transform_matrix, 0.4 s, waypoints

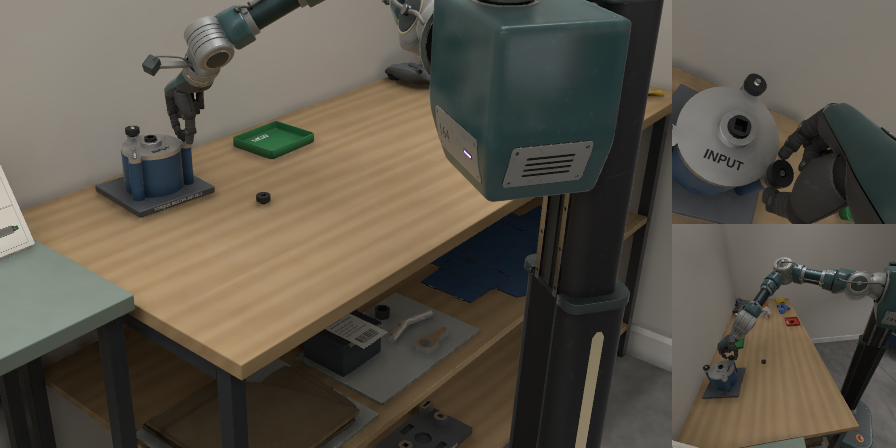R 383 -646 119, 0 -1 -100, 32 -95 0, 19, tips 15 23 124, 15 70 126, 7 44 69, -10 40 61, -22 39 55. Base. Camera 514 959 731, -23 -86 -45, -97 26 1
matrix: 0.947 0.323 -0.002 0.383 0.323 -0.947 -0.005 -0.646 -0.004 0.004 -1.000 0.119; gripper: 0.019; thumb: 0.015 0.023 0.124; index: 0.015 0.070 0.126; middle: 0.007 0.044 0.069; ring: -0.010 0.040 0.061; little: -0.022 0.039 0.055
base: 0.000 0.000 0.000

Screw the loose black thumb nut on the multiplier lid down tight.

matrix: 0.947 0.322 -0.002 0.389 0.322 -0.947 -0.005 -0.629 -0.004 0.005 -1.000 0.121; thumb: 0.016 0.023 0.124; middle: 0.007 0.044 0.073; ring: -0.010 0.040 0.065; little: -0.021 0.039 0.058
